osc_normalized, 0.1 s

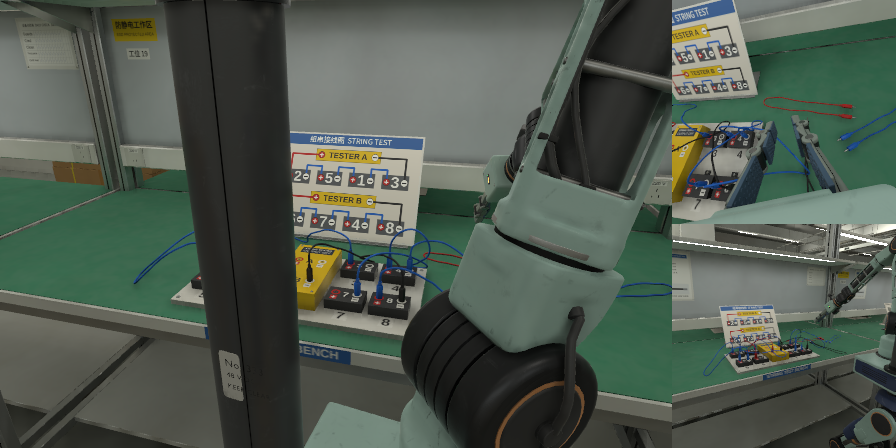R 600 26 1053, 69 24 -68, 35 -94 2, 28. Base. Camera -262 10 1357, 86 35 -37, 37 -93 -1

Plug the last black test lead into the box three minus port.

[0.007, -0.011, -0.011, 0.018, -0.038, -0.040, 0.59, 0.000, 0.000, 0.000]
